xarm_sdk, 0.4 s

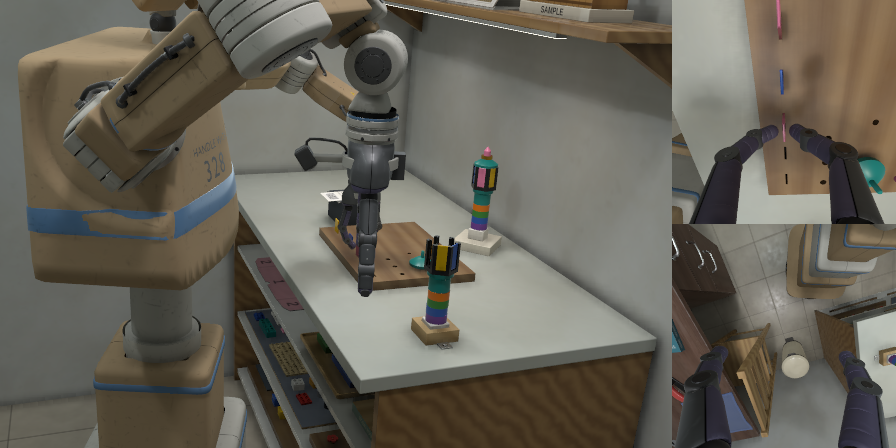R 313 -264 354, 0 0 -100, 0 100 0, 126, tips 0 -74 146, 0 74 147. L 341 569 56, 0 -1 -100, 95 31 0, 12, tips 0 14 146, 0 -14 146. Base. Camera 269 -1119 701, 1 94 -34, 100 1 5
right.set_servo_cartesian([312.7, -264.1, 353.7, -180.0, -0.2, 180.0])
right.set_gripper_position(850)
right.move_thumb(0.0, -74.4, 146.1)
right.move_index(0.0, 73.6, 146.7)
left.set_servo_cartesian([341.1, 569.3, 56.0, -179.8, 0.3, 107.9])
left.set_gripper_position(80)
left.move_thumb(0.0, 14.3, 145.8)
left.move_index(0.0, -14.2, 146.4)
base.move(0.0, 0.0, 0.0)

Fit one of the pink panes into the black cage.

right.set_servo_cartesian([312.6, -264.1, 353.7, -180.0, -0.2, 180.0])
left.set_servo_cartesian([341.3, 569.4, 56.3, -179.9, 0.3, 107.9])
left.set_gripper_position(11)
left.move_thumb(0.0, 8.5, 145.8)
left.move_index(0.0, -9.2, 146.4)
base.move(0.1, 0.0, 0.0)
